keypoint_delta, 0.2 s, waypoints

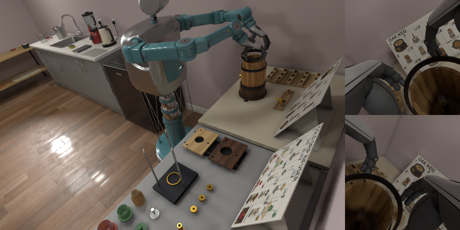R 364 532 1110, 8 98 18, 92 0 -40, 61, tips 7 8 123, 21 83 124, 4 84 125. L 420 533 1219, -12 98 -16, -82 0 57, 62, tips 13 -7 124, 22 -83 125, 4 -85 125. Base. Camera 1575, -13 60 79, 98 21 0

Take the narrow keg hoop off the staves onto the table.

R500499502505501499497501502t505501500i500499500m500500500 L499499499512501490488501507t506497500i501503500m500500500 B500500500
